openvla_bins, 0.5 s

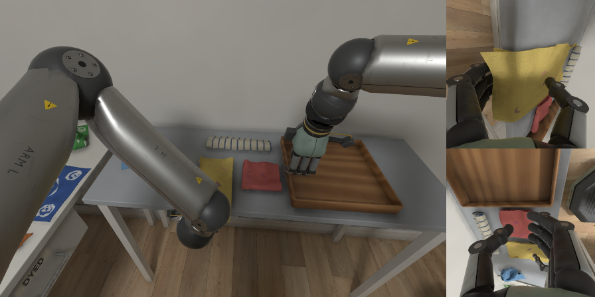R 198 36 596, -3 56 83, -10 82 -56, 24, tips 0 -22 145, 23 20 147, 0 20 147, -23 20 147. L -39 171 665, 6 5 100, 7 -100 5, 86, tips 0 53 145, 23 -51 147, 0 -51 147, -23 -51 147. Base. Camera 552, 0 -76 -65

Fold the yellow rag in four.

128 128 128 128 128 128 49 128 128 128 128 128 128 128 128 128 128 128 128 126 119 113 128 128 128 174 128 128 128 128 128 128 128 128 128 128 128 128 128 128 128
